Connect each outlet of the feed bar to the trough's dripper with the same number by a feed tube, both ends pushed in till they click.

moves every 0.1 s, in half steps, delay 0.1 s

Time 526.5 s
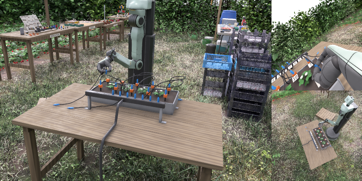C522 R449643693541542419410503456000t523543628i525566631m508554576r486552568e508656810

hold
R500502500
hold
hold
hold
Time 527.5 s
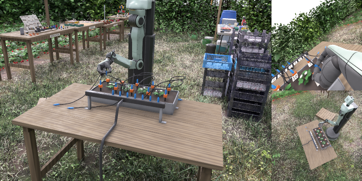C522 R449644693541541418410502456000t523543628i525566631m508554576r486552568e509656811

hold
R509498482499500496500
R515496465499502492500
R518502460499504492500
R516508462499504492500
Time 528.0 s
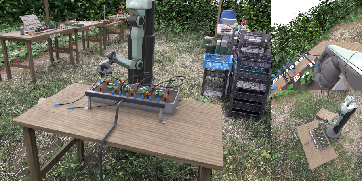C522 R450644689542539418410505457000t523543628i525566631m508554576r486552568e508656809

R509510478
R502508495
hold
hold
R500500500
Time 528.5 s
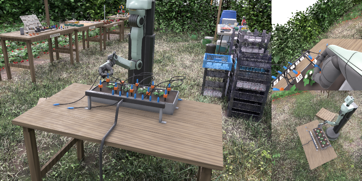C522 R453646684542537417409508458000t523543628i525566631m508554576r486552568e507656809

hold
hold
Rt505522488i506477483
hold
hold
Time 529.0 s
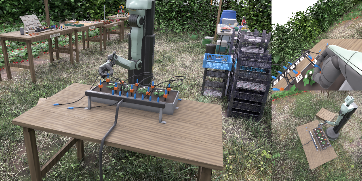C522 R453646684542537417409508458000t523543628i525566631m508554576r486552568e507656809

hold
hold
hold
hold
R500506500
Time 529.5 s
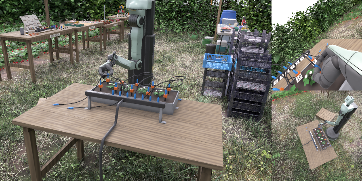C522 R453646684542537417409508458000t523543628i525566631m508554576r486552568e507656809

R499510498
R499512498
R500510500
R501508502
hold
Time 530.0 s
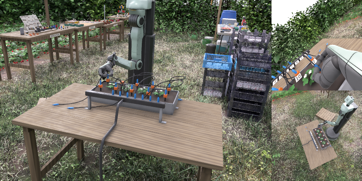C522 R452648684542537417410508458000t523543628i525566631m508554576r486552568e507656809

hold
R501510504t504523488i506476482
R500514506
R502516506
R501516504
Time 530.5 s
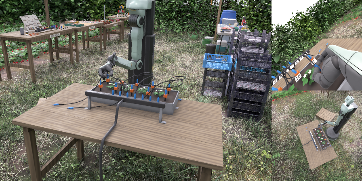C522 R452648684541537417409507458000t523543628i525566631m508554576r486552568e507656809

R501516504
hold
hold
R501518504
R502522506
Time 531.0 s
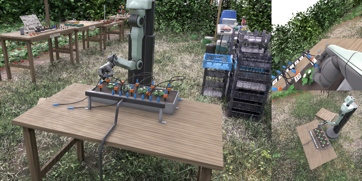C522 R452649684541537417409507458000t523543628i525567631m508554576r486552568e508656810

R504524505t502524486i505476483
R503526503
R503528503
R503530503
R503530503
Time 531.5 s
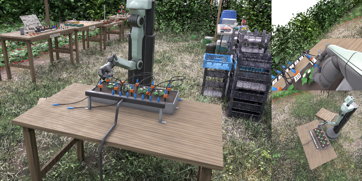C522 R452649685541536416409506458000t524543628i525567631m508554576r486552568e508656810

hold
hold
hold
R503516501
R501508502
R498500501
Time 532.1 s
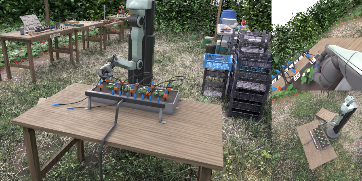C522 R452650685541537417409507458000t523543628i525567631m508554576r486552568e508656810

R498494501
R496494501
hold
hold
R498502501
R498510501
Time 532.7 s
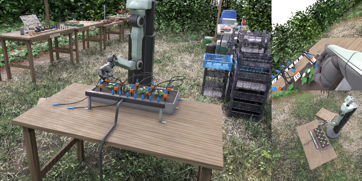C522 R452650685542537417410508458000t522543628i525566631m508554576r486552568e508656810

R499514498
R499520496
R496520501
R496518506
hold
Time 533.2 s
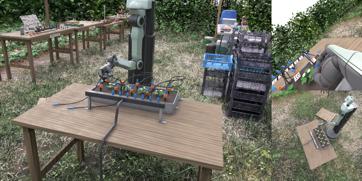C522 R452650685541536417409507458000t523543628i525566631m508554576r486552568e508656810

R496516501
R498510501
R498506501t502519490i503481488
R498502501t501506497i501493496
Rt500499500i500499500
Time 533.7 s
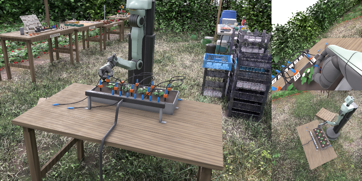C522 R452650685542537417410507458000t523543628i525566631m508554576r486552568e508656810

R498502501i500501500
hold
R498502501t500500499i500501499
R498500505t500498499i500503499
R492498513t500493500i499509499m500499504r500498503
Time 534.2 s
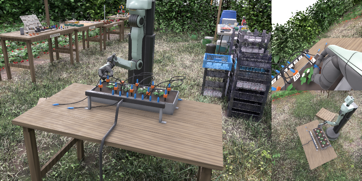C522 R452650685541537417409508458001t523540628i525568632m508554576r486552568e508656810

R488494521t500498501i499504500m500499507r500498506
R483486531t500497501i499503500m500500507r500499506
R482480538t500498500i499503500m500500507r500499506
R482474540i499503500m500500506r500499505
R483470536t499500500m500500505r500499504
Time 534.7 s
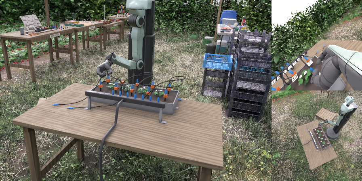C522 R448647693541537417409508458010t523535628i524576631m508552586r487549576e510656811

R490482519r500499503
R498494505t500501500
hold
hold
B501500499
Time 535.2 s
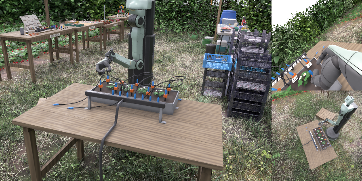C522 R446643697542537417409508458010t522536628i523577631m508553589r487548580e510656810

B506500493
R499502498 B517500483
B530499471
R496504495 B540499461
B547498454
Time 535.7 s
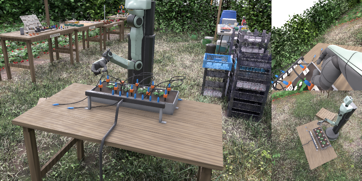C522 R434643693536537414407508465010t522536628i523577631m508553589r487548580e507656804

B552498448
R498500501 B553497447
B552497448
B547498454
B540498461
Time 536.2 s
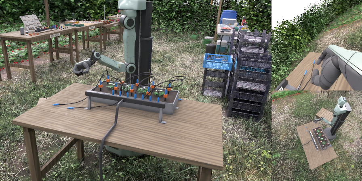C522 R398643684518537409402508484010t522536628i523577631m508553589r487548580e491656779

B531499469
B520499481
R503498501
R504498501
hold
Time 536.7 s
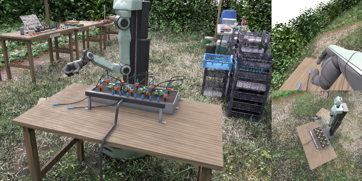C522 R383643682511537408401508491010t522536628i523577631m508553589r487548580e481656767

hold
hold
hold
hold
hold
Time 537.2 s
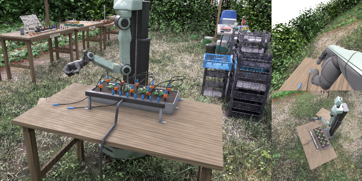C522 R383643683511537408401508492010t522536628i523577631m508553589r487548580e482656768

hold
R500500500
R499500498500498500500
R497504484504488505500
R494508470508476510500
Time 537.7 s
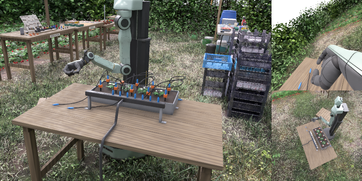C522 R383643683511537408401508491010t522536628i523577631m508553589r487548580e482656767

R490510461514468514500
R488510455519462517500
R486510448522454520500
R483510440524450526500
R476510432525448529500
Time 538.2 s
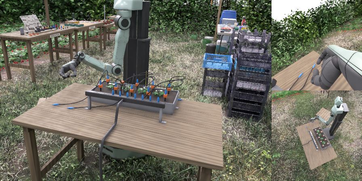C522 R381647670536555425411496455010t522536628i523577631m508553589r487548580e462655760

R470510428525446534500
R469512424523448536500
R469518424520450540500
R468524427519452542500
R468528427517452543500
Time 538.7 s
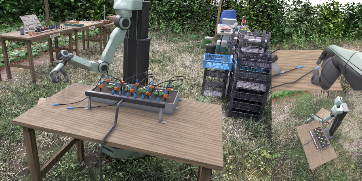C522 R373653651541582460448485416010t522536628i523577631m508553589r487548580e434645743

R471530430513452544500
R474532433511454543500
R477532440510456541500
R480530448509458537500
R484528455507462532500
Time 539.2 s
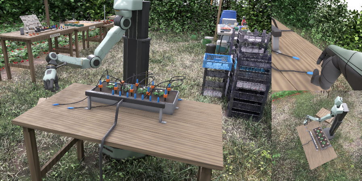C522 R365662634518597485497486401010t522536628i523577631m508553589r487548580e419629724

R487526464507466525500
R491526475507472519500
R492524484507480514500
R497514492505490507500
R499504498
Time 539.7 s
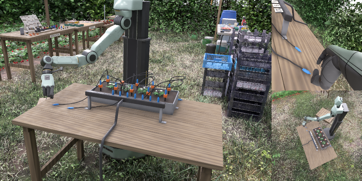C522 R362669627502600495526495404010t522536628i523577631m508553589r487548580e413616713

R500500500
hold
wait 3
R499500498
hold
hold
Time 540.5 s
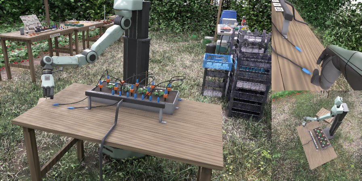C522 R362669627502600495526495404010t522536628i523577631m508553589r487548580e413616713

hold
R508520506501502502500
R516542509501504502500
R520554510500506500500
R518554509
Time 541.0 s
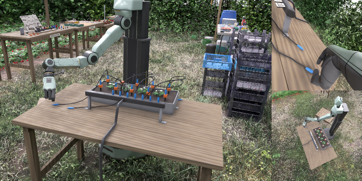C522 R364675628501600495524495403010t522536628i523577631m508553589r487548580e415619714

R513546506500502500500
R505530502
R500520500
R500512500
R500506500
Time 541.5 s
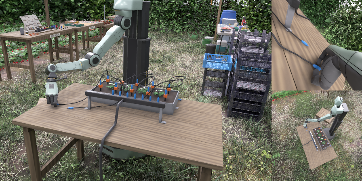C522 R366685629501600495523495403010t523536628i523577631m508553589r487548580e418623716

Rt500501501i500498500
Rt500504501i501495500
hold
Ri501495500
Ri500495500
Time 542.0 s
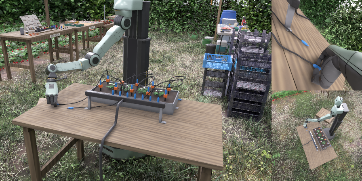C522 R366685629501600495523495403004t523539628i524573631m508553589r487548580e418622716

Rt500501500i500495500
Rt499502500i500495500
Rt500503500i501495500
Rt500500499i500499499
Rt501503498i501497498m500500498r500500498
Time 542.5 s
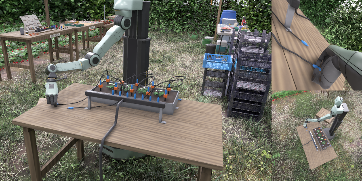C522 R366685629501600495523495403000t522540629i525567631m508553589r487548580e418622716

Rt501506497i501495497m500500496r500500496
hold
Rt501507498i501494498m500500496r500500496
Rm500500496r500500497
Rm500500496r500500497
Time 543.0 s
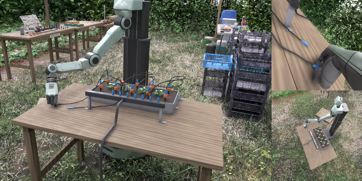C522 R366685629501600495523495403000t522541627i525566630m508553584r487548574e418622716

Ri501494497m500500496r500501497
hold
R501502502t501509497i501492496m500500497r500501497
R501496502t502516492i502485491m500501498r500501498
R500488500t503522488i504479487m500501498r500501498
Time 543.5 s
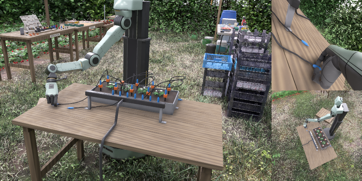C522 R366685629501600495523495403000t522542628i525566630m508553578r487550570e418622716

R500480500i504479486r500502499
R502474499498500501500t504523487i503478485m500500499r500501499
R513466500493496498500m500500499r500501499
R528456501489492493500t505523488
R543448502487486492500
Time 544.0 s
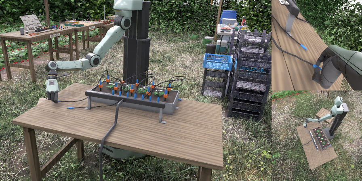C522 R368678628502600492525491403000t522543627i525566631m508554576r487552568e419624717

R556440503484480491500
R572434504484478491500
R582430503486476490500
R587428501488476491500
R589428500491476493500
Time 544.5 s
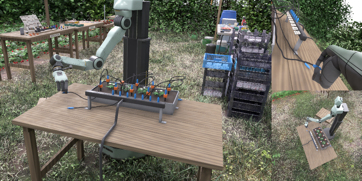C522 R387659629512597479541476412000t522544628i525566631m508554576r487552568e424631721

R592430502495478493500
R592430502498478494500
R593432499501476497500
R595436492502474499500
R600454477503474503500
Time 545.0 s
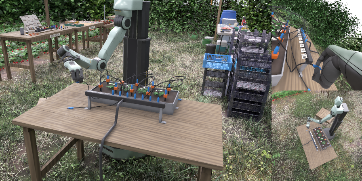C522 R410642629519596479556472422000t522544628i525566631m508554576r487552568e431633718

R601476462506472504500
R598502446506470506500
R588524437508470510500
R574536438508470512500
R560536443507470513500
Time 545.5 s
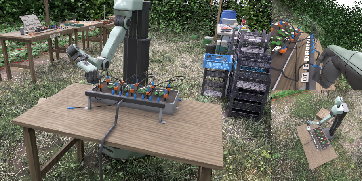C522 R438639617516598490579482442000t522544628i525566631m508554576r487552568e439628705

R547534447504472511500
R535532454504474511500
R521528463504480511500
R510522469501488510500
R502512482500494506500
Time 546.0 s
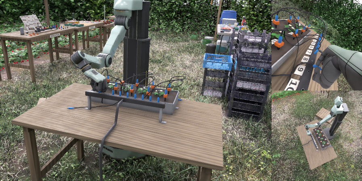C522 R448648604506600499592494462000t522544628i525566631m508554576r487552568e445616690

R501502496
hold
hold
hold
R497508497499502498500t506520489i505479485m500500499
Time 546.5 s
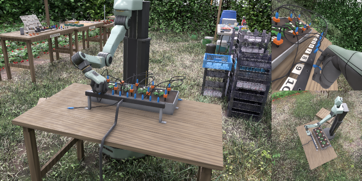C522 R448649603504600499593495463000t522544628i525566631m508554576r487552568e446614688

R494516496t505516492i504482488r500500499
R494514496t504513494i503485491
R497510497t503511495i503487492
R499510498t502510496i502488493
R500512500t502509497i502489494
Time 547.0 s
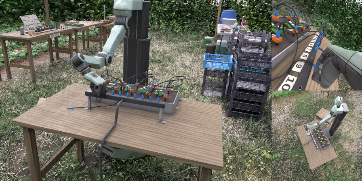C522 R448652602505600498592494462000t523543628i525566631m508554575r487552567e445614688

R500514500t502508497i502490494
R501516502i502491494
R501518504i502491495
R501516504t501508498
R501512504i502491496
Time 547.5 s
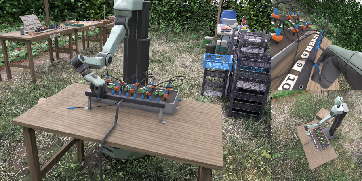C522 R447654602505600498592495462000t524542628i525566630m508554575r487552567e445614688

hold
hold
Rt502508497
R501504504
hold
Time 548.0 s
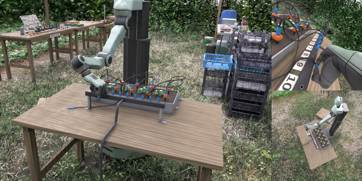C522 R447655602505600498592495462000t523541629i526567631m508554575r487552567e445614688

Rt502510496i501489494m500500501r500500501
Rt503518491i503483489m500500502r500499502
Rt504524486i504477483
Rt504525486
Rm500500499r500501499
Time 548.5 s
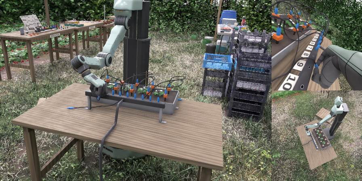C522 R447655602505600498592495462000t523541629i525567631m508554577r487551569e445614689

hold
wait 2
R501504502
R499502496
R496494489
R496472489
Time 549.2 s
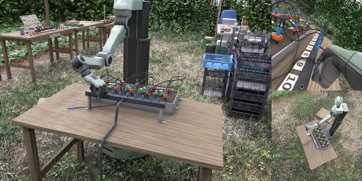C522 R447655602505600499592495462000t523542629i525567631m508554576r487552568e445614688

R497454492499502498500
R496452499498510494500
R490460508500516487500
R479466518504522482500
R466470525509528478500
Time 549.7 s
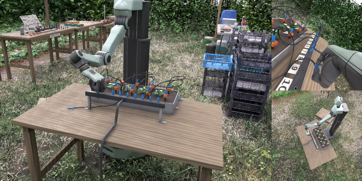C522 R446645601510599497589490456000t523543629i525567631m508554576r487552568e443612688

R456476532513530472500
R450482539516530467500
R449486543518528466500
R455486548518526466500
R472482554520524466500
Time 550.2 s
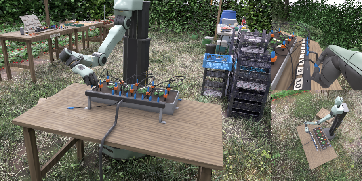C522 R437638609533594503571477434000t523543629i525567631m508554576r487552568e433616696

R497478556523522464500
R525476542525518464500
R548482521526516465500
R552494486529514469500
R545504452530512470500
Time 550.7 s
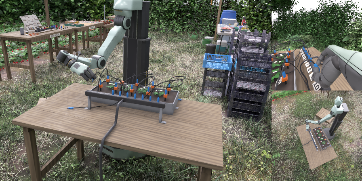C522 R438631623566574511544474414000t523543629i525567631m508554576r487552568e432625706

R532514440529510473500
R522524441528508477500
R514532450528506484500
R510538463524504489500
R505540479520500495500
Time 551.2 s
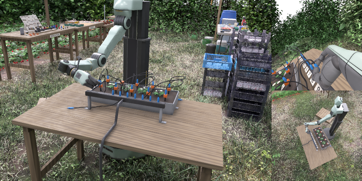C522 R447634610582553522532489406000t523543629i525567631m508554576r487552568e433617696

R502534489515498501500
R501520496
R500506500501500504500
hold
R500500500
